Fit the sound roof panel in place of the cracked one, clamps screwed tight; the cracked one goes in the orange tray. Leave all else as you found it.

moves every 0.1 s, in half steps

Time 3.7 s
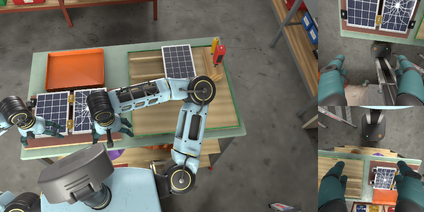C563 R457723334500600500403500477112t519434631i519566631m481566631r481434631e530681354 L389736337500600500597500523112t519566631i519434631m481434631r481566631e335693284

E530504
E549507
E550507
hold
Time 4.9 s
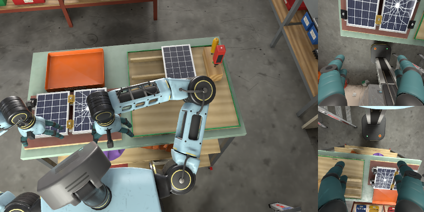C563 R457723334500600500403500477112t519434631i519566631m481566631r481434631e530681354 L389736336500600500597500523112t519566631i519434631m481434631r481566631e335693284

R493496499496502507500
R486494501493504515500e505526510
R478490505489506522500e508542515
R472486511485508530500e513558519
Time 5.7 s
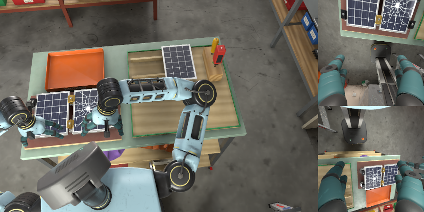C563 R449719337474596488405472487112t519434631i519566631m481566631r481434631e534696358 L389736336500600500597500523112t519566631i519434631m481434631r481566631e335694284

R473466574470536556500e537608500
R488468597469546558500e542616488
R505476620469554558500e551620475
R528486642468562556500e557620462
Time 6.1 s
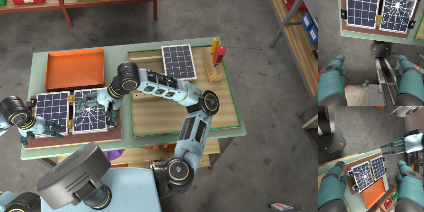C563 R444712353438577482422441518112t519434631i519566631m481566631r481434631e540715357 L389736336500600500597500523112t519566631i519434631m481434631r481566631e335694284

R554504662469570552500e561616447
R585524675471578546500e564610434
R615546683473584540500e566602420
R646566680477588533500e570586409
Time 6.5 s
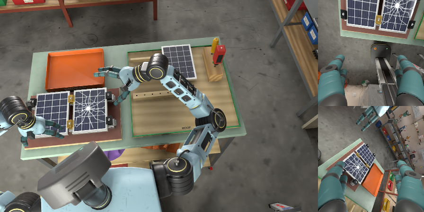C563 R452713377417556498451430552112t519434631i519566631m481566631r481434631e550733347 L389736336500600500597500523112t519566631i519434631m481434631r481566631e335694284

R674582669479590524500e569570401
R686588649478590523500e563558399
R684586623468590531500e551552397
R677582598461590546500
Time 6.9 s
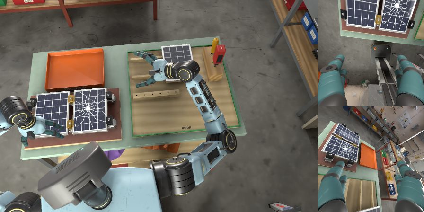C563 R484728408418543537502436577112t519434631i519566631m481566631r481434631e561744331 L390736336500600500597500523112t519566631i519434631m481434631r481566631e335694284

R676580577459588554500
R686580559461588558500e527540394
R697580540466586555500e527528394
R706578521470584551500e526514396
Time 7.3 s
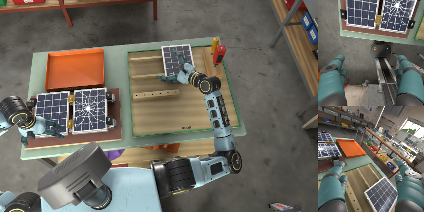C563 R510739420429532563550460576112t519434631i519566631m481566631r481434631e565751313 L390736337500600500597500523112t519566631i519434631m481434631r481566631e335694284

R707570504476580543500e523504399
R703560487482574537500e521494408
R692550475487568531500e520488415
R679538466492562525500e518484423
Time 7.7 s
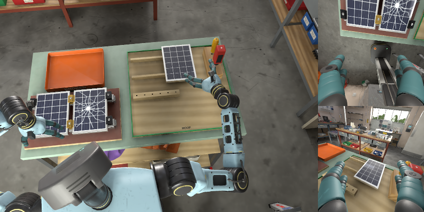C563 R549751420459527587588488546112t519434631i519566631m481566631r481434631e569752297 L390736336500600500597500523112t519566631i519434631m481434631r481566631e335694284

R659528462494554519500e515480434
R636516461498546514500e513478445
R611508463498536512500e511478454
R585504468501528508500e509482465
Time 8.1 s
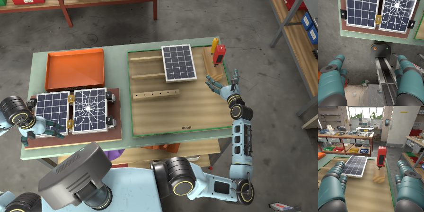C563 R573755414481526595598498520112t519434631i519566631m481566631r481434631e571748287 L390736336500600500597500523112t519566631i519434631m481434631r481566631e335693284

R560502475500520506500
R534500485500512503500
hold
hold
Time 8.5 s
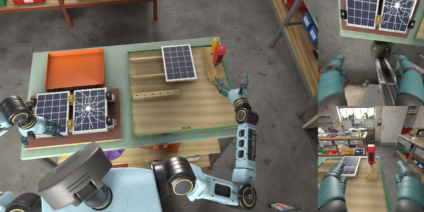C563 R582756412489526596599500512112t519434631i519566631m481566631r481434631e571747284 L390736336500600500597500523112t519566631i519434631m481434631r481566631e335693284

hold
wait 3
R498496496
hold
hold
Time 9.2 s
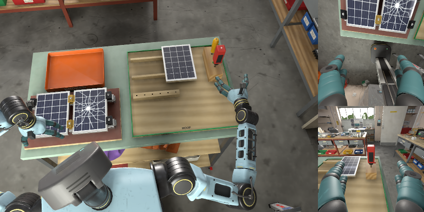C563 R582755412489526596599500511112t519434631i519566631m481566631r481434631e572747284 L390736337500600500597500523112t519566631i519434631m481434631r481566631e335693284

R498498496
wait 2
L501500496
L511506493497496492500
L527518487488488480500
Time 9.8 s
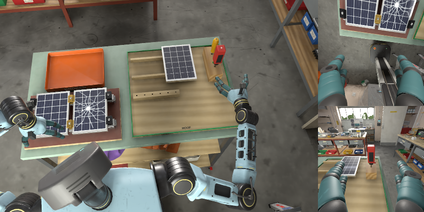C563 R581755411489526596599500511112t519434631i519566631m481566631r481434631e571747284 L390736336501600500597499524112t519566631i519434631m481434631r481566631e335694284

L549530479477478465500
L574538471463464448500e494540508
L598536465449450433500e490556505
L614526466434432420500e493570505
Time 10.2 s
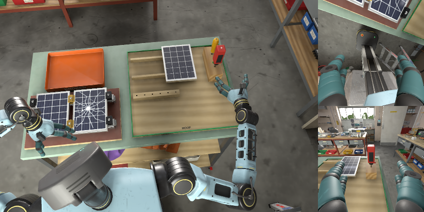C563 R581755411489526596599500511112t519434631i519566631m481566631r481434631e571747284 L404743331533593482586479546112t519566631i519434631m481434631r481566631e335699285

L620510474417418416500e491572495
L616492491398404413500e495578488
L599478516380394413500e494580476
L573476547363388417500e496584468
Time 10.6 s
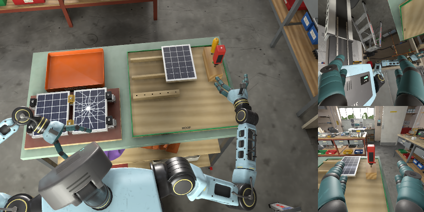C563 R581755411489526596599500511112t519434631i519566631m481566631r481434631e572747284 L424741330583549472537490592112t519566631i519434631m481434631r481566631e334711284

L537486577352388424500e498578459
L502510599345392428500e499566455
L472540607345400436500e500556450
L449572603352408442500e502546452
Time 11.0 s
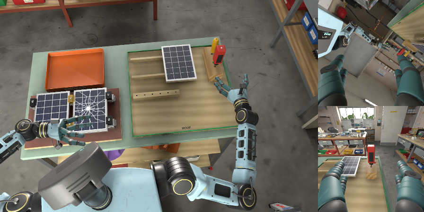C563 R581755411489526596599500511112t519434631i519566631m481566631r481434631e572747284 L426741347600500509493565575112t519566631i519434631m481434631r481566631e333722278

L436596587363420448500e503542453
L431606565380432455500e504532459
L437600543401446465500e503522463
L449582525427458475500
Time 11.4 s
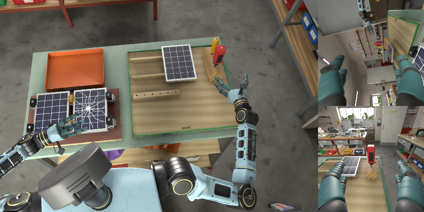C563 R581755411489526596599500511112t519434631i519566631m481566631r481434631e572747284 L415757359588497547496599515112t519566631i519434631m481434631r481566631e334728271

L467556514453474484500
hold
L493510502491494498500
L498502499
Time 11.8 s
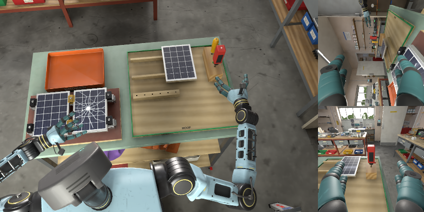C563 R581755411489526596599500511112t519434631i519566631m481566631r481434631e572747284 L412763360584500555500600500112t519566631i519434631m481434631r481566631e334729269

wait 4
L498498496
hold
hold
hold
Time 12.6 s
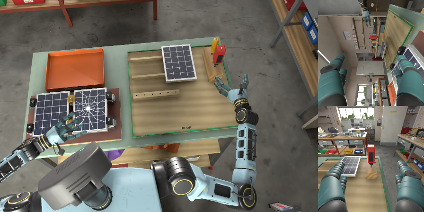C563 R581755411489526596599500511112t519434631i519566631m481566631r481434631e572747284 L412763360584500555500600500112t519566631i519434631m481434631r481566631e334729269

R498506512t500507500i500493500m500493500r500507500 Lt500493500i500507500m500507500r500493500
R497516529t500512500i500488500m500488500r500512500 Lt500488500i500512500m500512500r500488500
R493528554500502500500t500511500i500489500m500489500r500511500 Lt500488500i500512500m500512500r500488500
R492538574t500511500i500489500m500489500r500511500 Lt500489500i500511500m500511500r500489500
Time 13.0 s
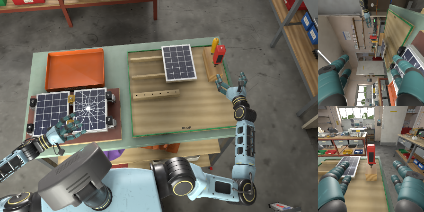C563 R581758417489526596599500511093t519446631i519555631m481555631r481445632e572747288 L412763360584500555500600500092t519554631i519445631m481445631r481555631e334729269

R490544589t500511500i500489500m500489500r500511500 Lt500489500i500511500m500511500r500489500
R489548596t500511500i500489500m500489500r500511500 Lt500489500i500511500m500511500r500489500
R489546593501502498500t500501500i500500499m500500499r500500499 Lt500489500i500511500m500511500r500489500
R491542584t500511499i500483499m500483499r500517499 Lt500489500i500511500m500511500r500489500
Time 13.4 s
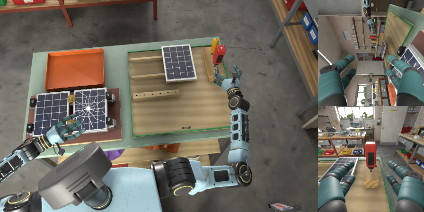C563 R579766431490526596599500511074t519456631i519546631m481546631r481454631e571748303 L412763360583500555500600500070t519542631i519456631m481456631r481544631e334729269

R491532566t500503500i500496500m500496500r500504500 Lt500489500i500511500m500511500r500489500
R492524546i500496500m500496500r500504500 Lt500488500i500511500m500511500r500489500
R494512526 Lt500495500i500512500m500512500r500488500
Lt500494500i500505500m500505500r500495500
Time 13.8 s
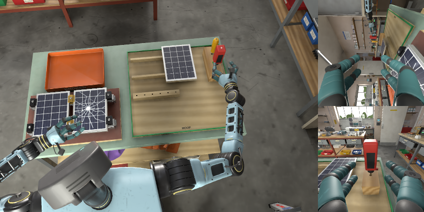C563 R578771441490526596599500510066t519459631i519541631m481540631r481460631e566751313 L412763360584500555500600500043t519529631i519470632m481470632r481530632e334729269

Li500506500m500506500r500494500
Lt500491498i500511497m500511497r500489497
Lt500498499i500502499m500502499r500498499
Lt500501500i500500499m500500499r500500499
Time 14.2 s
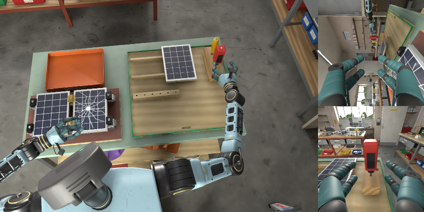C563 R578771441490526596600500510066t519459631i519541631m481541631r481459631e566751314 L412763360584500555500600500030t519523630i519477630m481477630r481523630e334729269

Li500497501m500497501r500503501
hold
R499502507t500502500i500496500m500496500r500504500
R499506523t500506499i500490499m500490499r500510499
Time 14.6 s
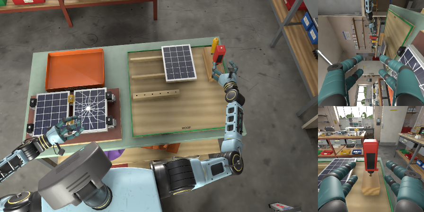C563 R578771442490526596600500510065t519459631i519540631m481540631r481460631e566751314 L412763360584500555500600500036t519526631i519474631m481474631r481526631e334729269

R496512544t500502500i500496500m500496500r500504500
R494516563t500499500i500503500m500503500r500497500
R491516572
R491516572i500504500m500504500
